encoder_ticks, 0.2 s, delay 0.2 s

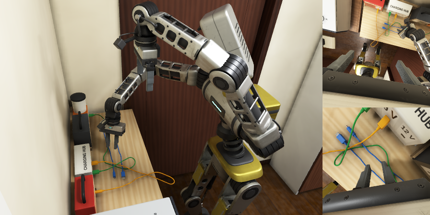R joints 88 46 -106 89 93 -60 -15, 510 -206 918, 12 19 -97, 84 -54 0, 29. L joints 148 -6 -121 45 154 -110 47, 403 -14 1369, 0 0 -100, 0 -100 0, 110. Torso joints 464. Base. Camera 598 716 1777, -27 -78 -57, -95 30 5
3053,2567,843,3061,3102,1362,1874,29,3731,1976,672,2561,3803,795,2578,110,464,0,0,2048

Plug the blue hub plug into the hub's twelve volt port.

3049,2392,846,3041,3110,1325,1788,29,3731,1978,672,2568,3803,800,2579,110,466,0,0,2048
